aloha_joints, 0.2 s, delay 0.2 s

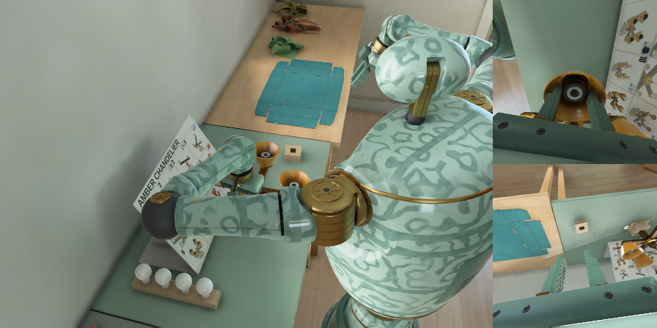R joints 97 80 -81 108 125 -85 9, 478 -366 327, 35 32 -88, -68 73 0, 31. L joints 90 52 -97 125 105 -90 34, 389 183 178, 5 -11 -99, 91 41 0, 42. Torso joints 357. Base. Camera -279 684 1047, 60 -46 -66, -63 -78 -3
[1.566, 0.910, -1.700, 2.179, 1.832, -1.563, 0.602, 0.38, 1.693, 1.395, -1.420, 1.886, 2.178, -1.476, 0.159, 0.28, 0.357, 0.000, 0.000, 0.000]

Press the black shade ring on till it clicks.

[1.628, 0.819, -1.748, 2.128, 1.935, -1.679, 0.685, 0.38, 1.693, 1.395, -1.420, 1.887, 2.178, -1.476, 0.159, 0.28, 0.357, 0.000, 0.000, 0.000]
